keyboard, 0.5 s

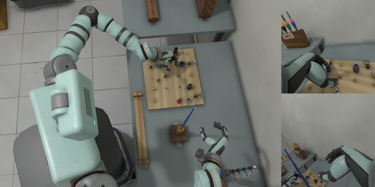R 233 894 202, -28 50 82, 95 1 32, 38, tips 13 14 104, 18 65 105, 3 65 106. L 151 1179 575, 35 87 -34, -70 1 -71, 23, tips 13 -14 105, 13 -63 105, 5 -37 62. Base. Camera 1305, 0 94 34, 100 0 0

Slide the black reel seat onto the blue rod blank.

L> a8 f6 w104 k1 q20
